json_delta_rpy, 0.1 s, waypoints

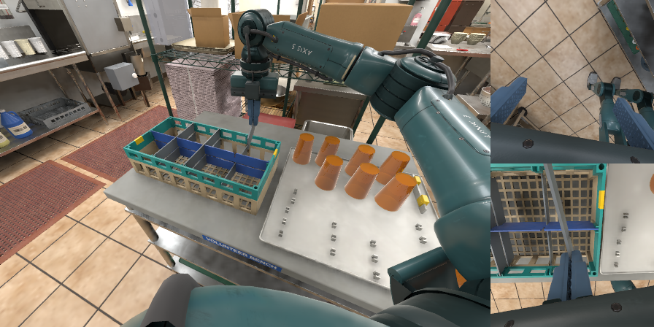R 549 -190 257, 0 0 -100, -47 -88 0, 2. L 374 433 257, 0 0 -100, 0 -100 0, 110. Base. Head -18 42. Camera 109 -25 516, 71 -23 -67, -30 -95 0

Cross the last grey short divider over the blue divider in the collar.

{"right": {"position": {"x": 14.9, "y": 40.2, "z": -12.3}, "rotation": {"roll": 0.0, "pitch": 0.0, "yaw": -8.5}, "grip": 0.00}, "left": {"position": {"x": -0.2, "y": -0.6, "z": 0.0}}, "base": {"forward": -0.1, "left": 0.3, "turn_left": 0.0}, "head": {"pan": -0.6, "tilt": 0.0}}
